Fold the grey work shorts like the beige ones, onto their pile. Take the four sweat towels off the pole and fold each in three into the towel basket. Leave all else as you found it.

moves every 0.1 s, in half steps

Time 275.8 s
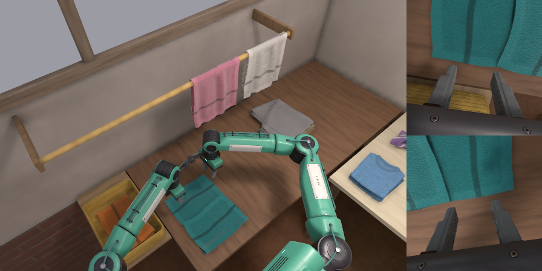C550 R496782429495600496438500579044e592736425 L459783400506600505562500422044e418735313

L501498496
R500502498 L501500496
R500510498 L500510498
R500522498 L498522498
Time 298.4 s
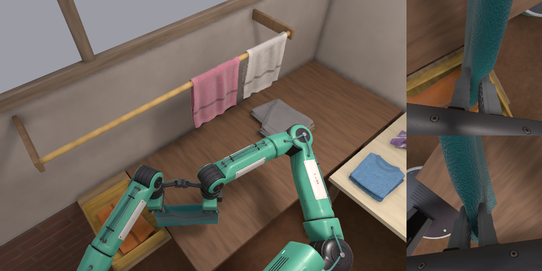C550 R493757372493600500504500600009e578714418 L449757374507600499496499400010e407724294

R447498472500524500500 L447498509502524500500
R442498473500524502500 L447498509500524500500
R440498475500524502500 L449498510500524502500
R440498475500524502500 L451498510500524502500e501490496
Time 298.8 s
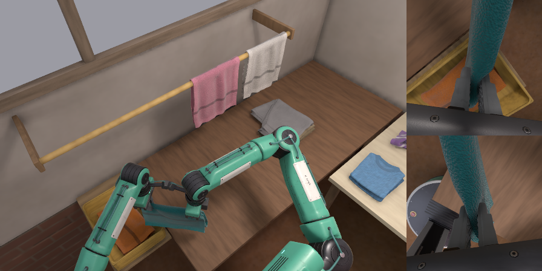C550 R481757366494600501521500598009e565711414 L437757376506600498478499402010e406726293

R449498479500520500500 L458498507500520500500e501484494
R464498486502514500500 L468496505502514500500e502486498
R481498492502508502500 L485498503e502494500
R497498497500504502500
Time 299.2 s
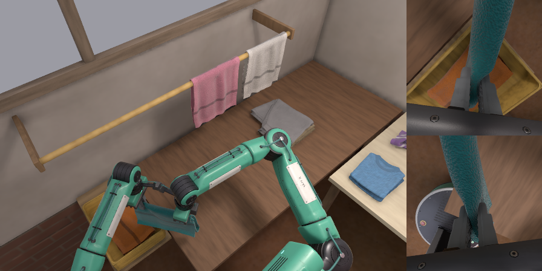C550 R474757364493600503529499596009e557710411 L431757377506600498470500404010e406723291

hold
hold
hold
hold
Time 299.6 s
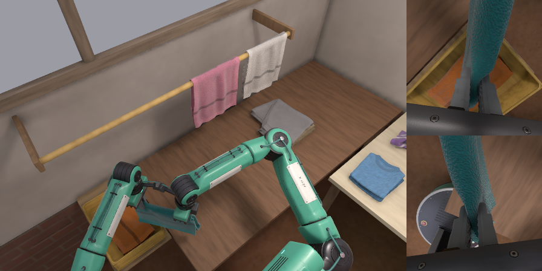C550 R474757364493600502530500596009e557710411 L431757377506600498471500404010e406723291

hold
R504498501 L504498501500502500500
hold
hold
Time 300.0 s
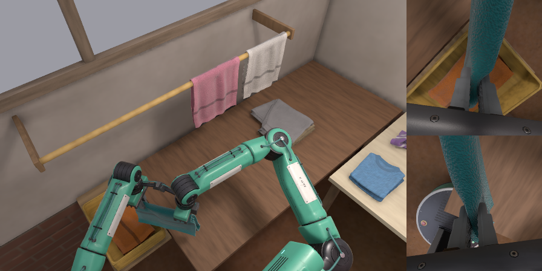C550 R474757364493600502529500596009e557710411 L432757378506600498470500405010e406723291

hold
hold
hold
L502498498
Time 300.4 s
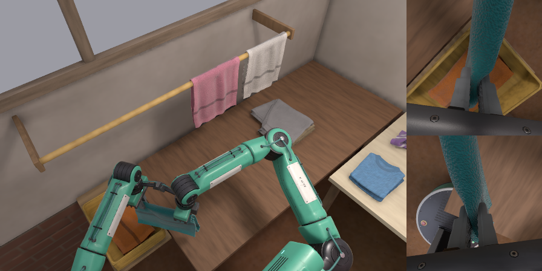C550 R474757364493600502529500596009e557710411 L432757378506600498470500405010e406723291

hold
hold
hold
hold
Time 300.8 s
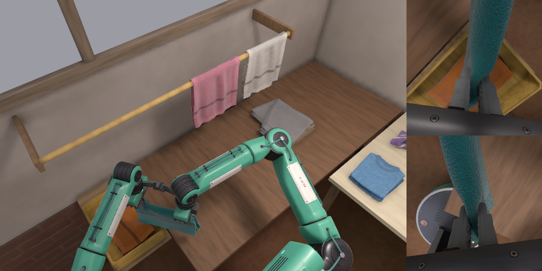C550 R474757364493600502529500596009e557710411 L432757378506600498470500405010e406723291

hold
hold
hold
hold
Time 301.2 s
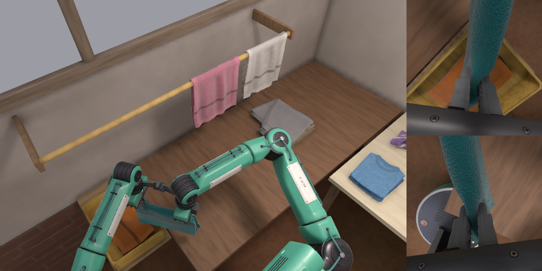C550 R474757364493600502529500596009e557710411 L432757378506600498470500405010e406723291

hold
hold
hold
hold
B500501499
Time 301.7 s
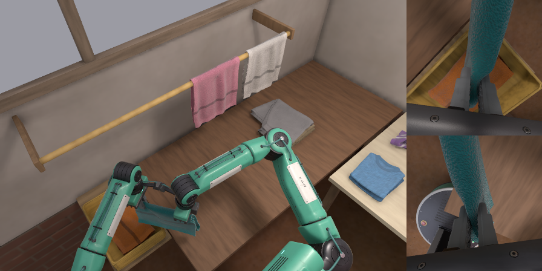C550 R474757364493600502529500596009e557710411 L432757378506600498470500405010e406723291

B502508497
B504518493
B507530488
B509540485
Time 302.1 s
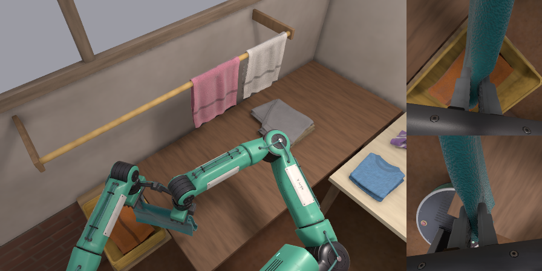C550 R470757363493600502531500595009e553710408 L428757377506600497468499405010e400723291

R497500495 B511548482
B513555478
B514560476
B515564475
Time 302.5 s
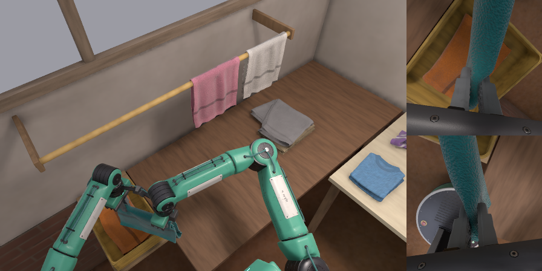C550 R454758358493600503537500593009e540710398 L413757375506600497462500407010e380723291

B515567474
B515565474
B515564475
R504498499500502500500 B514560477
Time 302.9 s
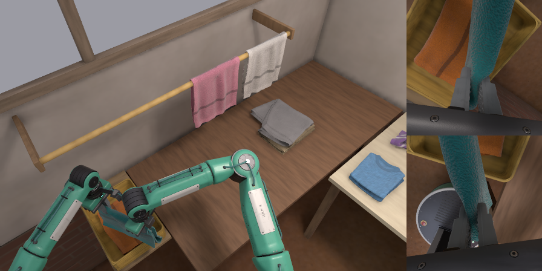C550 R434758354494600503544500590009e524710387 L395757374506600497455500411010e356723293

B512553479
B511546482
B509537485
B506526490
